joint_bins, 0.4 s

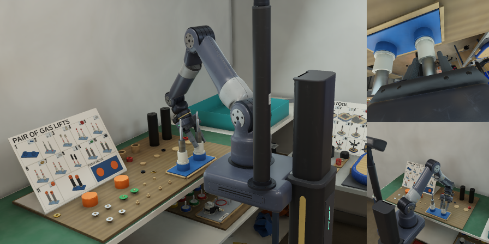R joints 18 54 84 -11 73 -13, 396 -153 922, -54 -1 -84, 1 -100 0, 48. Torso joints 586. Base. Camera -616 1249 1589, 58 -75 -31, -80 -60 -6

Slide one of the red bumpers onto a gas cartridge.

128 127 125 128 132 128 127 128 128 128 128
